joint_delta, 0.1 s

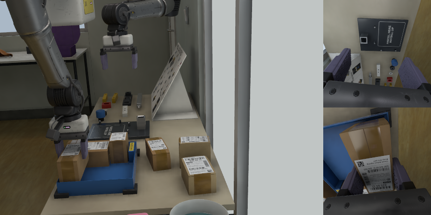R joints -4 92 -79 123 13 -32 -10, 80 -470 88, 0 0 -100, -100 0 0, 54. L joints 75 -11 -104 117 71 -85 32, 198 -139 268, 0 -3 -100, -99 15 0, 94. Torso joints 511. Base. Camera 319 -1421 496, 1 96 -29, 100 -3 -5

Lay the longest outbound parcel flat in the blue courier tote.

R499484502482502501495496
